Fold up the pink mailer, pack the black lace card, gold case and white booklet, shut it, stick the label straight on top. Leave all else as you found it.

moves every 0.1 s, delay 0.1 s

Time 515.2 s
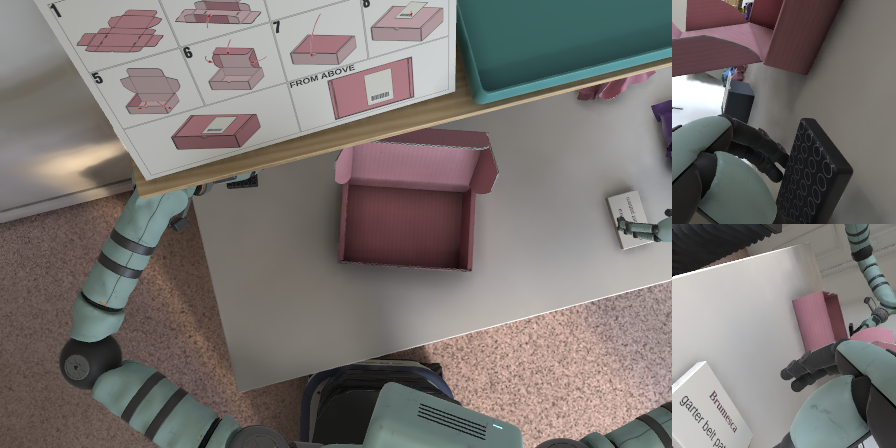C585 R635778282484593534404493474077t512495604i518584606m503584605e657758207 L459778305501590545401506490049t512495605i518432606m503434605e405751222

L531489461500508499500
L530489460500507499500e496489492
L527489459499505499500
L526489459499503499500
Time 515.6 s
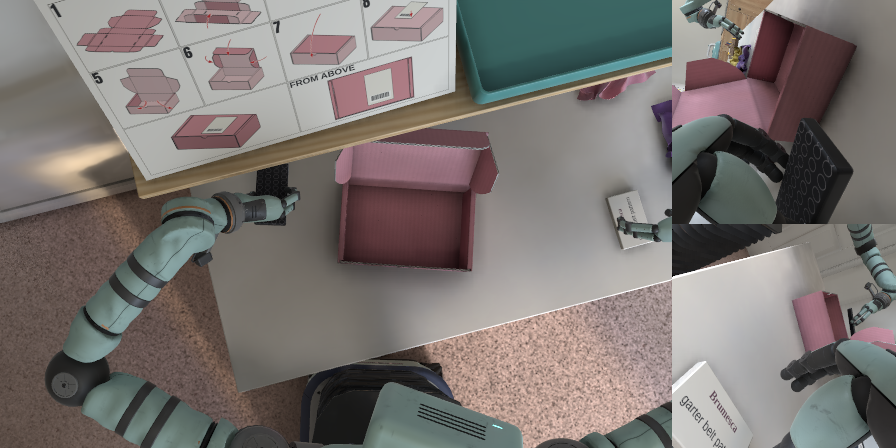C585 R635778282484593534404493474077t512495604i518584606m503584605e657758207 L473773288506589544400506501049t512495605i518432606m503434605e402746216

L529490464
L533491471
L540494481
L546497490500501500500
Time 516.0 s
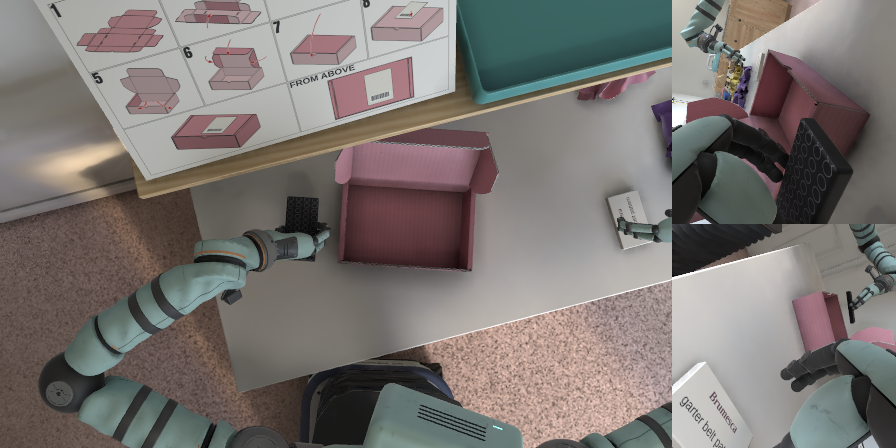C585 R635778282484593534404493474077t512495604i518584606m503584605e657758207 L487770274507590544400507502049t512495605i518432606m503434605e402742215

L549498495
L549498497m501503500
L549498499
L549499502
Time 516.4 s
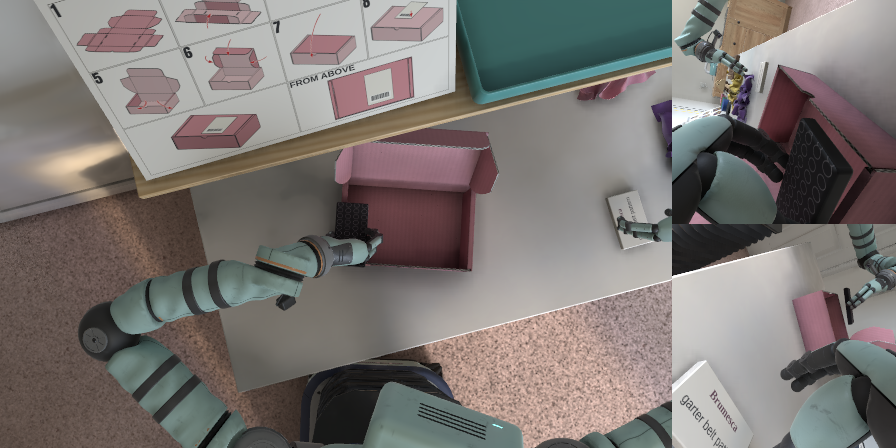C585 R635778282484593534404493474077t512495604i518584606m503584605e657758207 L509770273507590544400506503049t512495605i518432606m503434605e413747233

L550501505
L549501507
L546501507
L541501506
